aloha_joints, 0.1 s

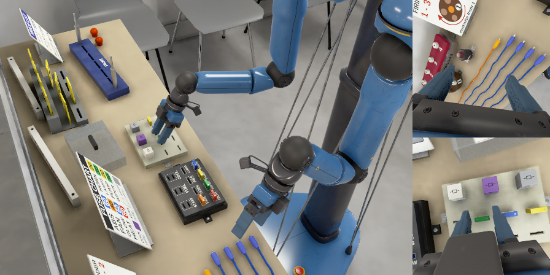R joints 14 -9 108 7 -71 -14, 476 -288 55, 49 0 -87, -1 -100 0, 42. L joints 9 -1 139 0 -108 102, 459 270 256, 50 7 -87, -81 -33 -49, 94. Torso joints 718. Base. Camera 846 779 1216, -32 -61 -72, -89 45 1
[0.148, -0.019, 2.423, 0.007, -1.879, 1.779, 1.00, 0.243, -0.165, 1.890, 0.121, -1.231, -0.248, 0.44, 0.718, 0.000, 0.000, 0.000]

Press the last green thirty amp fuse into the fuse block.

[0.148, -0.019, 2.422, 0.007, -1.878, 1.779, 1.00, 0.239, -0.168, 1.853, 0.118, -1.190, -0.248, 0.44, 0.718, 0.000, 0.000, 0.000]
